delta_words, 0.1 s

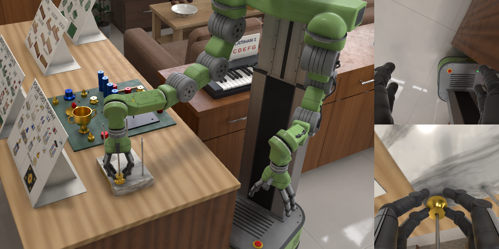R -198 1131 1282, 4 97 -22, 99 0 14, 19, tips 18 -18 146, 18 17 147, -18 18 147, -18 -18 147. L 346 1161 1195, 0 100 0, -78 0 63, 126, tips 18 74 147, 18 -74 147, -18 -74 147, -18 74 147. Base. Camera 1956, 2 58 82, 100 -4 0

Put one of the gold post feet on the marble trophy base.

R down 7 tipaway 0 open 7t500494500i500506500m500484492r500515492 L right 0
